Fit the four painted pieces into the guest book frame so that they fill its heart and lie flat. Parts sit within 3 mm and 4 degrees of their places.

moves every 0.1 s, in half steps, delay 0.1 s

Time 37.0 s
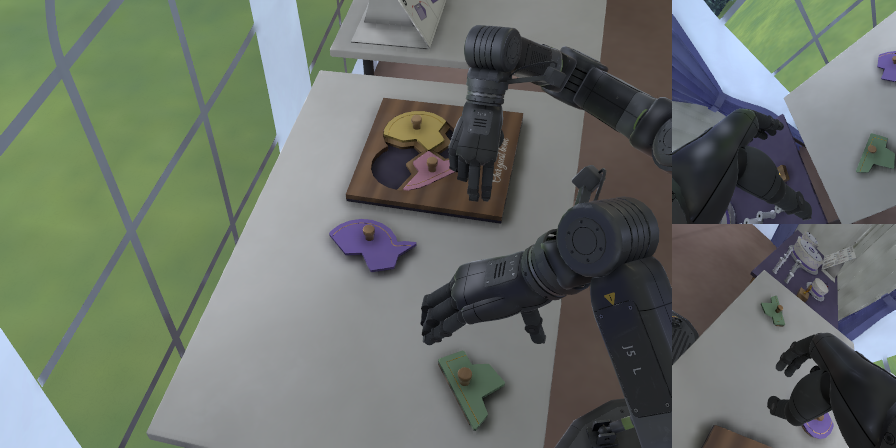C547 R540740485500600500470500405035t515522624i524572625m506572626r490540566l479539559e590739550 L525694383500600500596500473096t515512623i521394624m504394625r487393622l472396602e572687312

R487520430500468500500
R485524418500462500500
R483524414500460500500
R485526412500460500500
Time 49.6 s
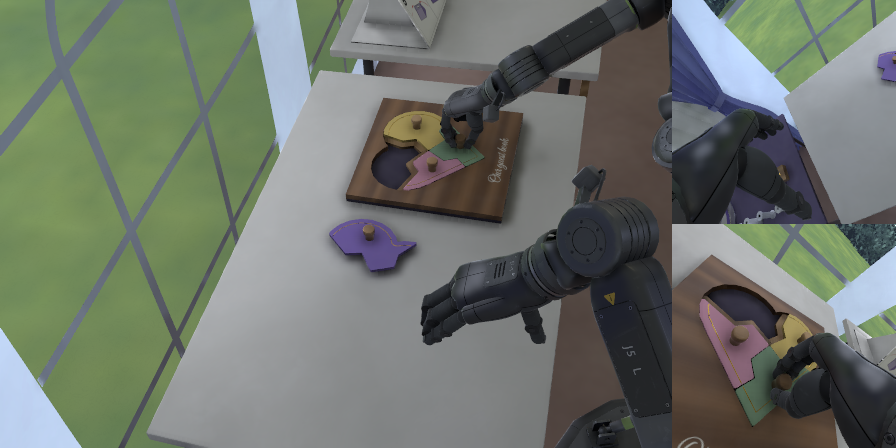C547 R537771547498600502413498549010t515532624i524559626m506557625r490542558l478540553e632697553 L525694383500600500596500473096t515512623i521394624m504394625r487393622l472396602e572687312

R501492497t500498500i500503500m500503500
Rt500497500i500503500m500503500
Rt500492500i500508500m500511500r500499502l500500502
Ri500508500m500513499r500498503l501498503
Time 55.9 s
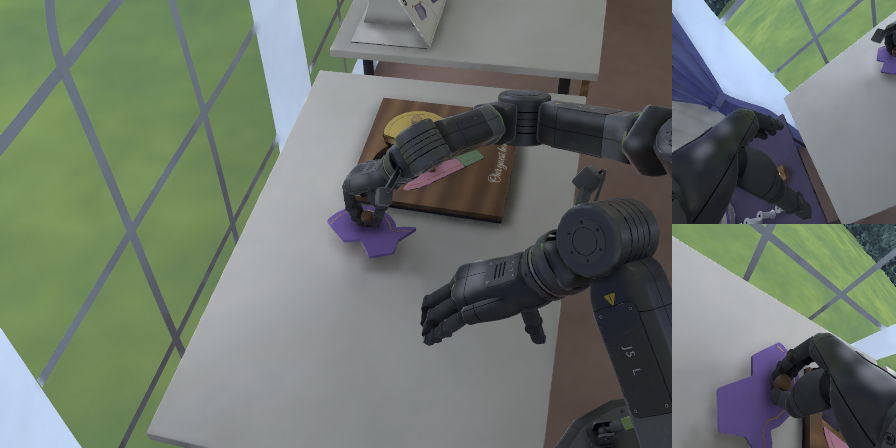C547 R490762492500600499413500549009t515532625i524557626m507556626r490540560l479540555e564745532 L525694382500600500596500473096t515512623i521394624m504394625r487393622l472396602e572687312

Rt501508498r500501499l500501498
hold
hold
R504484505500494500500m499495497r500501499e503486507
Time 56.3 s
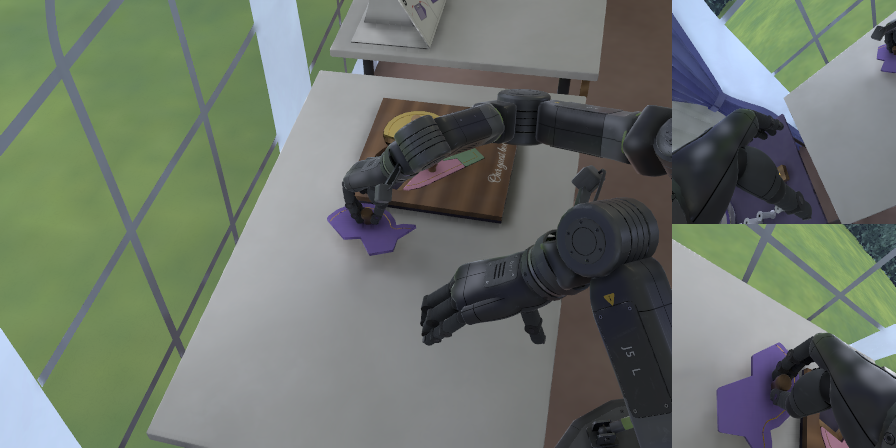C547 R490762492500600499413500549009t515532625i524557626m507556626r490541559l478541553e564744532 L525694382500600500596500473096t515512623i521394624m504394625r487393622l472396602e572687312

R506470510500486500500
R508462520501476502500
R510470526501466502500
R514476535500458500500
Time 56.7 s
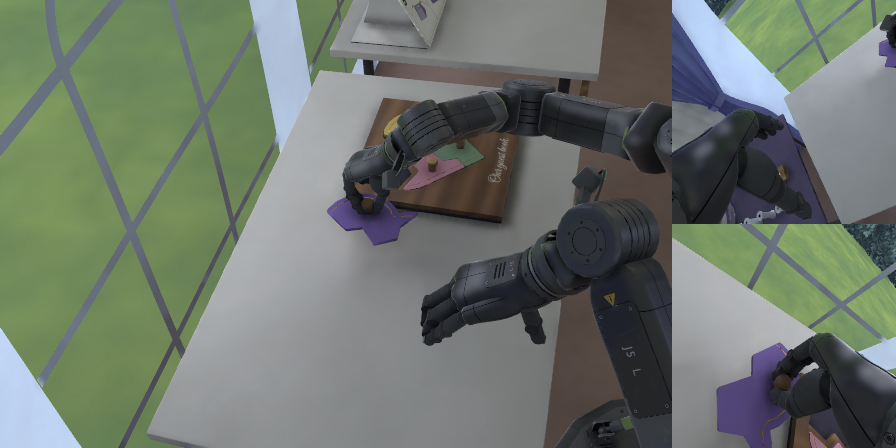C547 R491757495499600500408500538009t515532625i524557626m506556625r490541558l478541552e566741535 L525694382500600500596500473096t515512623i521394624m504394625r487393622l472396602e572687312

R514480542500452500500m500497499r500501500
R515484544501448502500
R515488544501446502500
R515490544500446500500
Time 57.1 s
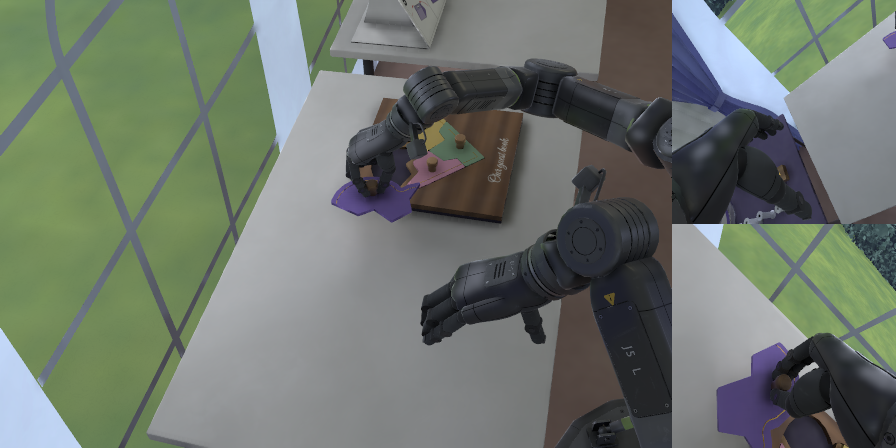C547 R493754503499600500400499505009t515532625i524557626m506556626r490542558l478541552e575738543 L525694383500600500596500473096t515512623i521394624m504394625r487393622l472396602e572687312

R515492544498446501500
R515494544499446503500
R515496544501448502500
R516496545501446502500
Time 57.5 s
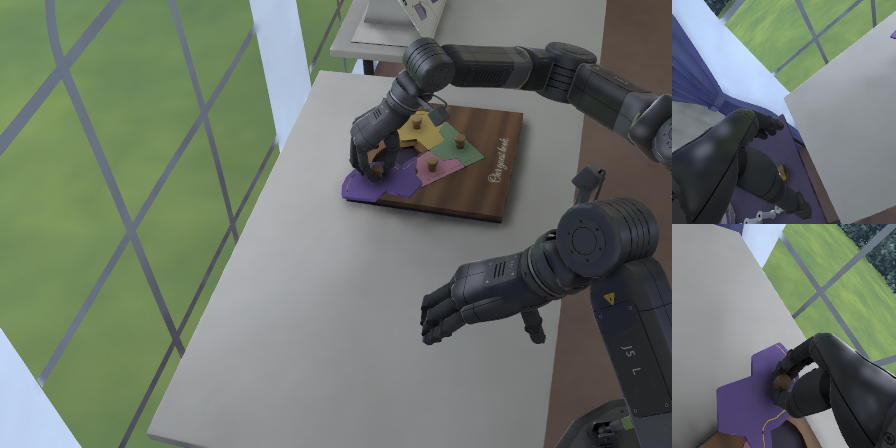C547 R496753512499600499405498469009t515532625i524557626m506556626r490542558l478541552e585734549 L525694383500600500596500473096t515512623i521394624m504394625r487393622l472396602e572687312

R515496544500446500500
R517498543500446500500
R516498541500446500500
R515500544499446503500
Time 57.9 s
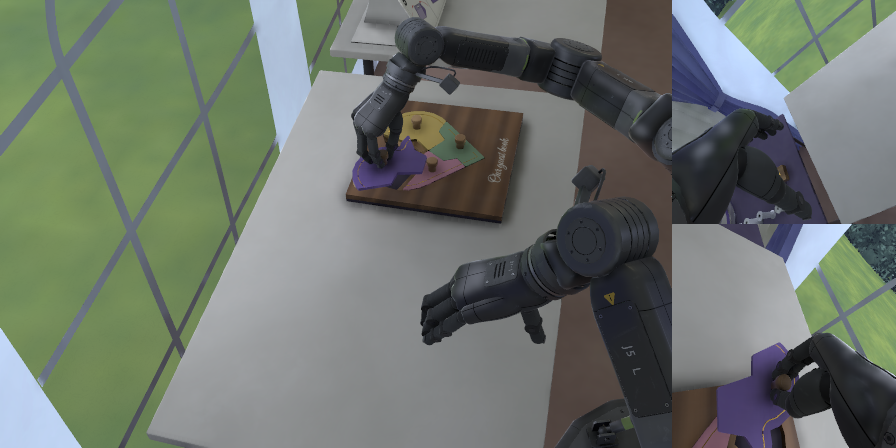C547 R498753521499600498423498436009t515532625i524557626m506556626r490542558l478541552e587733550 L525694383500600500596500473096t515512623i521394624m504394625r487393622l472396602e572687312

R515500544498446501500
R515502544500446500500
R514506542502446499500
R515510539500450500500
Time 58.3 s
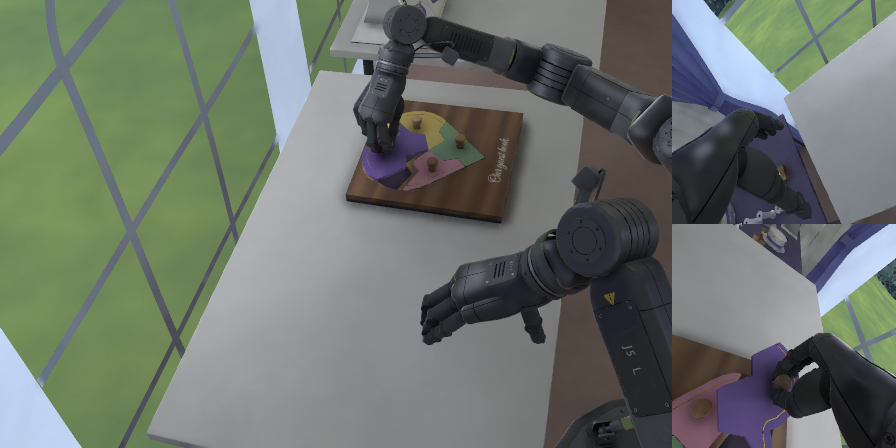C547 R501754531499600497452497413009t515532625i524557626m506556626r490542558l478541552e582734548 L525694383500600500596500473096t515512623i521394624m504394625r487393622l472396602e572687312

R514512535500454500500
R512514530501462502500
R510516524501470502500
R508518516502480499500
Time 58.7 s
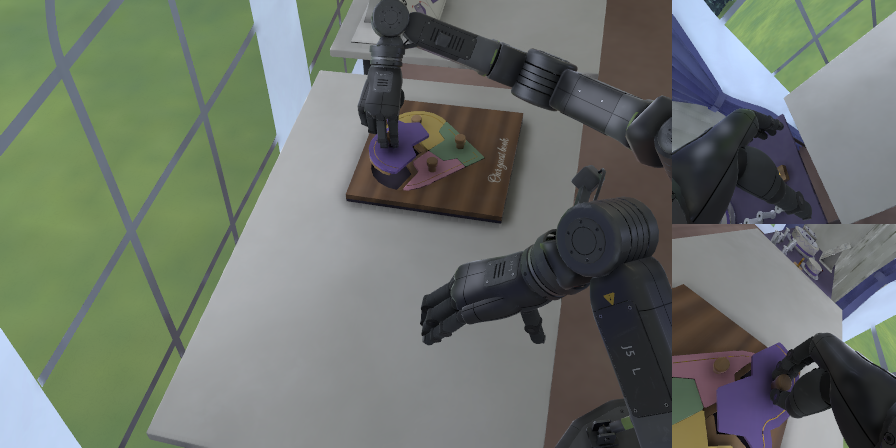C547 R503757538499600496479496402009t515532625i524557626m506556626r490542558l478541552e574733543 L525694383500600500596500473096t515512623i521394624m504394625r487393622l472396602e572687312

R506518509502486499500
R503524503
R502528499
R502526499
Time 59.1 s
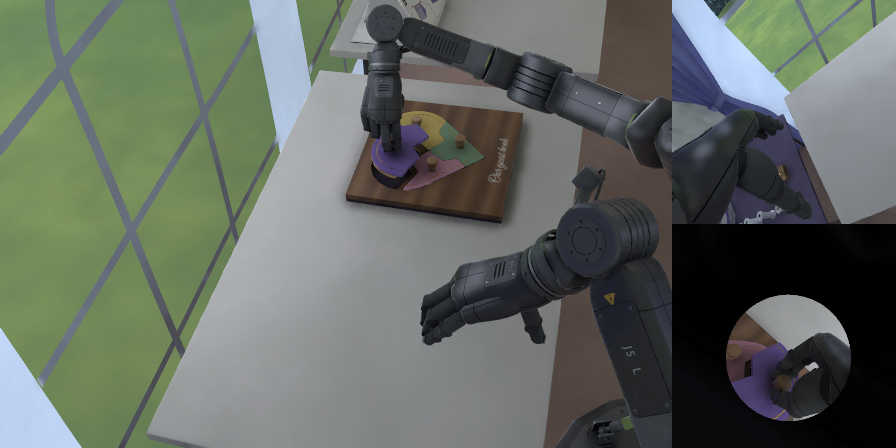C547 R503762540500600496488496401009t515532625i524557626m506556626r490542558l478541552e572734542 L525694383500600500596500473096t515512623i521394624m504394625r487393622l472396602e572687312

R502518499
hold
R503500497
hold
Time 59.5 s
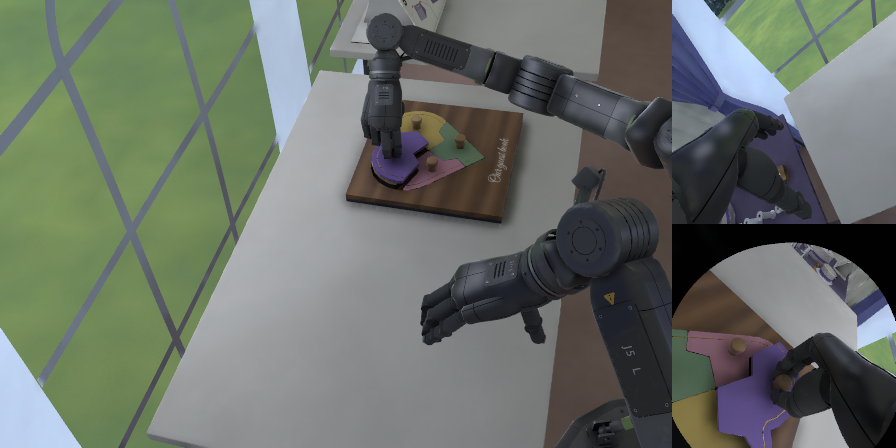C547 R503766540500600496487496401009t515532625i524557626m506556626r490542558l478541552e573735542 L525694383500600500596500473096t515512623i521394624m504394625r487393622l472396602e572687312

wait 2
R501498497
R502502495500498500500
R502504495
R503506497
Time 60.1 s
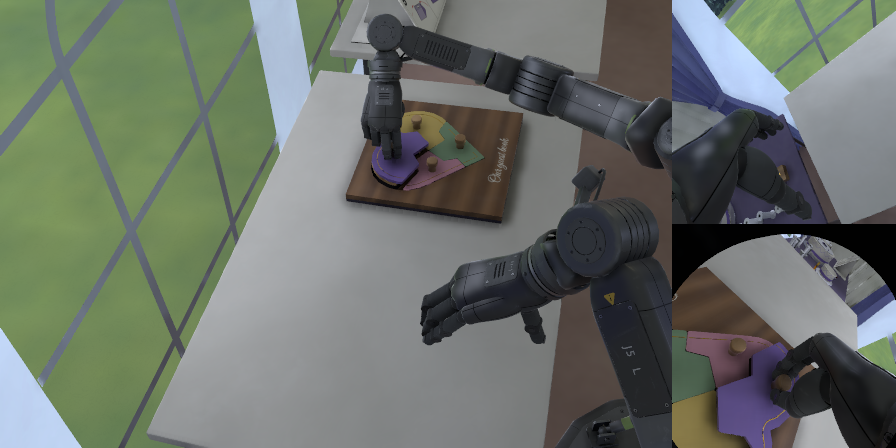C547 R503766539500600496488496401009t515532625i524557626m506556626r490542558l478541552e573736542 L525694383500600500596500473096t515512623i521394624m504394625r487393622l472396602e572687312

R501506497
R499504496
R499502496
R499504496
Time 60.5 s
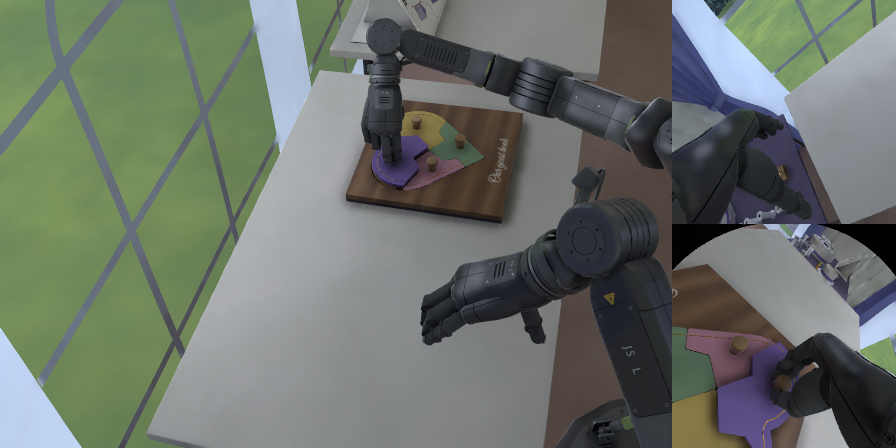C547 R503768539500600496488496401009t515532625i524557626m506556626r490542558l478541552e573736542 L525694383500600500596500473096t515512623i521394624m504394625r487393622l472396602e572687312

R501506497
R502506499
R502504499t501508498i498494498
R501502497
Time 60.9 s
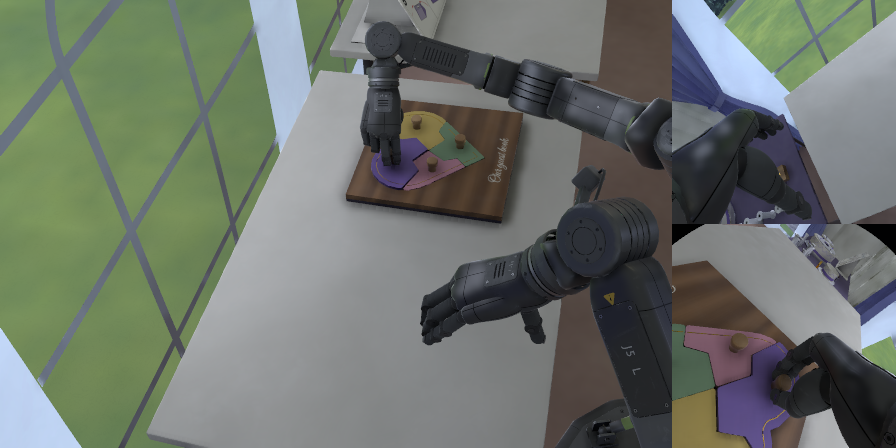C547 R503770539500600496488496401009t515532625i524557626m506556626r490542558l478541552e573737541 L525694383500600500596500473096t515512623i521394624m504394625r487393622l472396602e572687312

R503500497
hold
hold
hold
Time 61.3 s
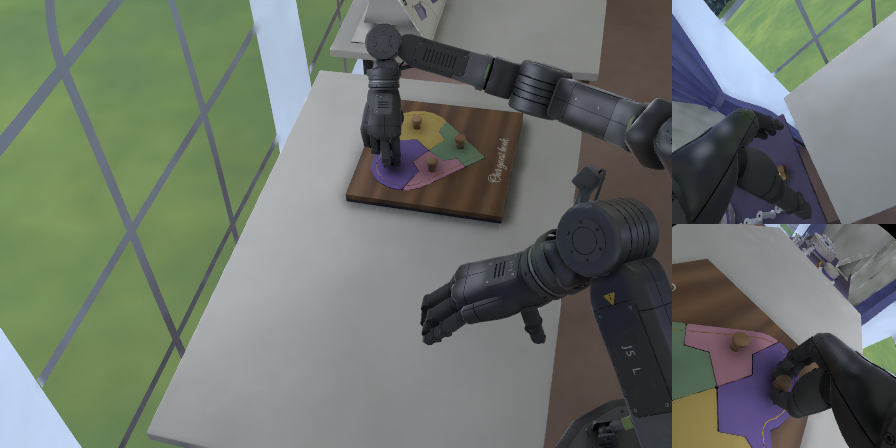C547 R503771539500600496488496401009t515532625i523557626m506556626r490542558l478541552e573737541 L525694383500600500596500473096t515512623i521394624m504394625r487393622l472396602e572687312

hold
hold
R501496497
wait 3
Rt501504499i500497499m500499499
Rt500501500i500500501m500499500
R503494497t500499500i500501500m500501500
R503492497t500498500i499502500m500502500
Rt500498500i499503500m500503500
R502494499t500498500i500503500m500503500
R502494499t500493499i500509499m500510500r500500502l500499502
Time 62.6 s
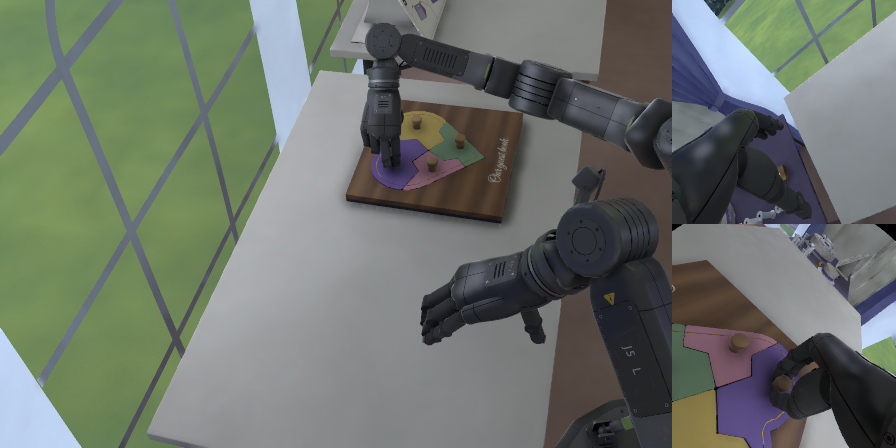C547 R503770539500600496488496401015t515529625i523559627m506558626r490542558l478541552e573737541 L525694383500600500596500473096t515512623i521394624m504394625r487393622l472396602e572687312

Rt500490499i500511499m500511499r500500503l501498503
Rt500494499i500509499r500498506l501498503
Rt500499500i500504500l501498503
Rt500503500
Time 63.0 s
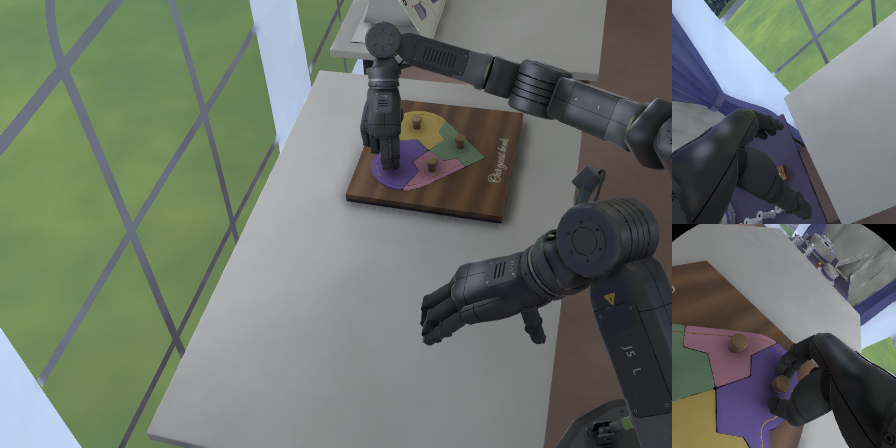C547 R503770539500600496488496401033t515521624i523570626m506569625r490542562l479539555e573737541 L525694382500600500596500473096t515512623i521394624m504394625r487393622l472396602e572687312

R501492497t500501500i501502500m500502500r500500502l500500502
R502482499
R504468499t500499500l500500501
R504456499l500500501e495478504
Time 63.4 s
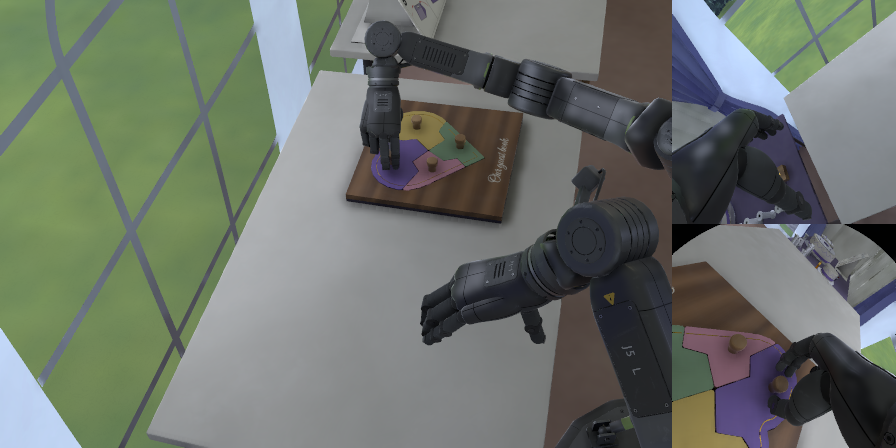C547 R503769539500600496488496401034t515523624i524572626m506571625r490540565l479538558e572737541 L525694383500600500596500473096t515512623i521394624m504394625r487393622l472396602e572687312

R506452493l500500501
R510460487
R519460477l500501501
R528452467
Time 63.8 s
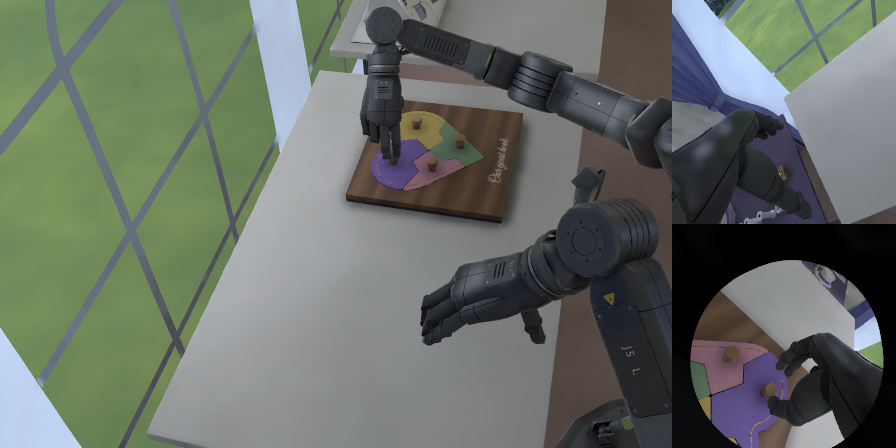C547 R503761538500600497488497401035t515522624i524572626m506572625r490540566l478538559e573733542 L525694383500600500596500473096t515512623i521394624m504394625r487393622l472396602e572687312

R538436455
R545424446e535482523
R548418442e535472523
R546422443
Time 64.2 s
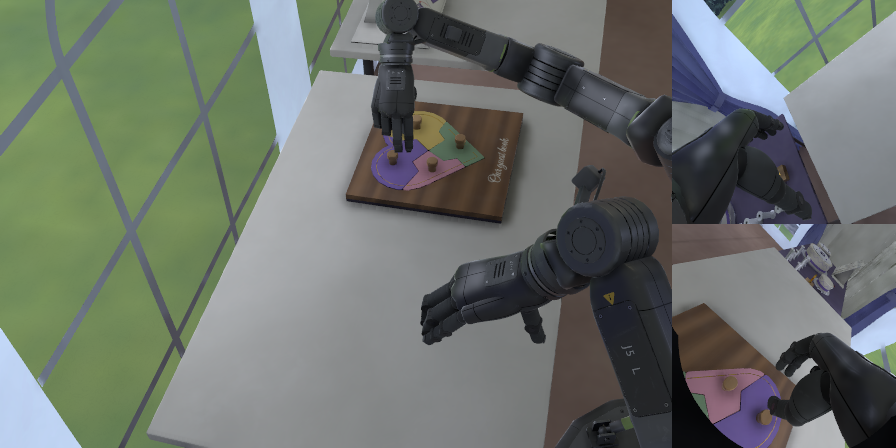C547 R510749530500600497488497401035t515522624i524572626m506572625r490540566l478539559e579732546 L525694383500600500596500473096t515512623i521394624m504394625r487393622l472396602e572687312

R540432450
R533444459
R525458471
R517472478
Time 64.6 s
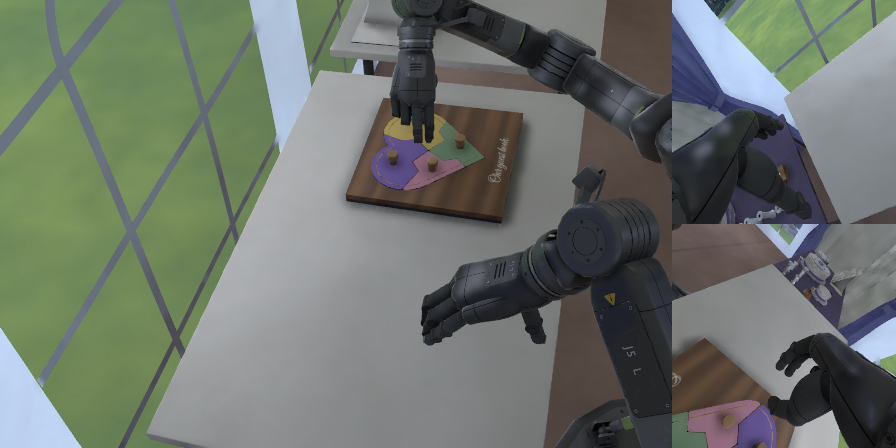C547 R518736520500600497488497401035t515522624i524572626m506572625r490540566l478539560e583728549 L525694382500600500596500473096t515512623i521394624m504394625r487393622l472396602e572687312

R510484487
hold
hold
R502496499
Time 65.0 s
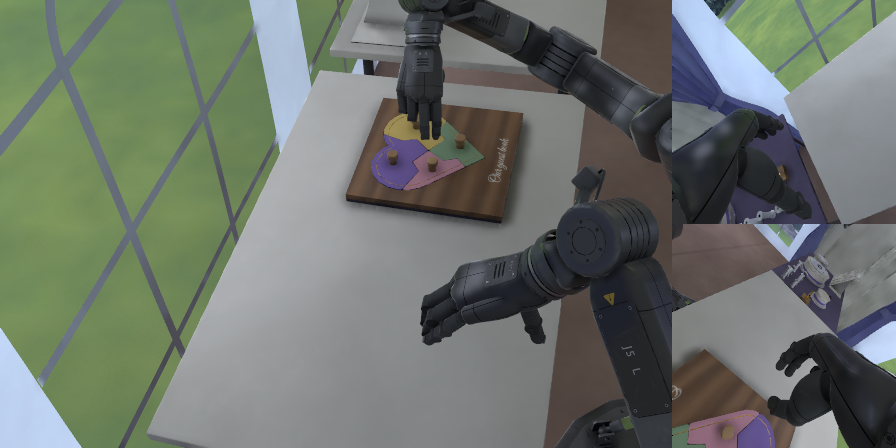C547 R520732517500600497488497401035t515522624i524572626m506572625r490540566l478539560e583727549 L525694383500600500596500473096t515512623i521394624m504394625r487393622l472396602e572687312

hold
hold
hold
hold
hold
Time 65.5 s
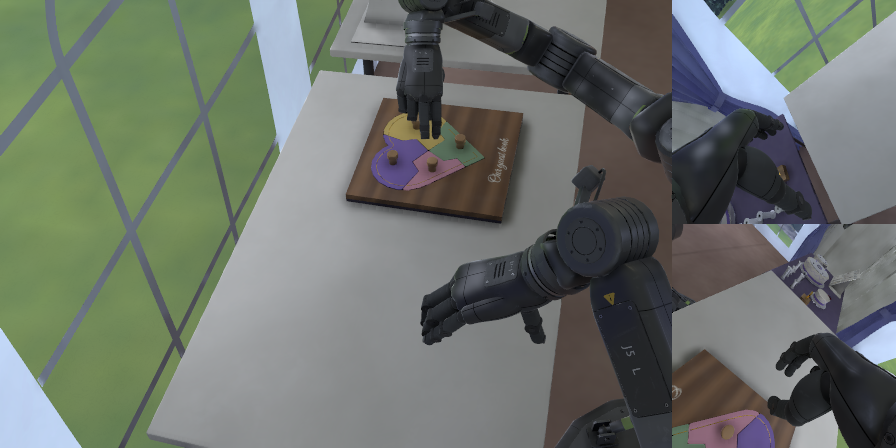C547 R520732518500600496488496401035t515522624i524572626m506572625r490540566l478539560e583727549 L525694383500600500596500473096t515512623i521394624m504394625r487393622l472396602e572687312

hold
hold
hold
hold
